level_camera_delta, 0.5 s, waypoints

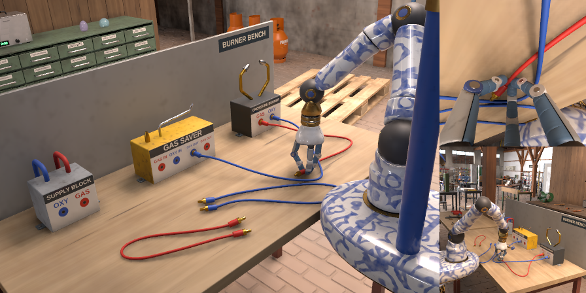R 236 726 1274, -4 99 -11, 83 -3 -55, 5, tips 0 -20 147, 5 1 148, -6 2 149. Base. Camera 743, -3 44 90, 100 6 0

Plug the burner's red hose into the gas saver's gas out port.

R500461500500500500499t500508497i488494494m514494493 B500500500
